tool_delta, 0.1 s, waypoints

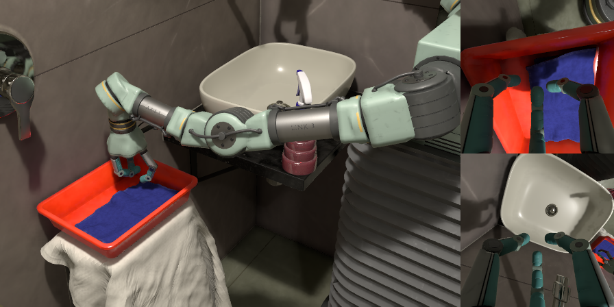R 156 385 1467, 0 100 0, -61 0 -79, 30, tips 0 -23 147, 20 12 147, -20 12 147. L -244 741 1049, 3 100 7, 96 -1 -26, 37, tips 0 25 140, 35 -20 147, 13 7 121. Camera 1482, 0 54 84, 100 1 0

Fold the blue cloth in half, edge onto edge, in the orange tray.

R500500500500500500499t500500500i500500501m500500501 L502523512494506496499i500500500m500500500
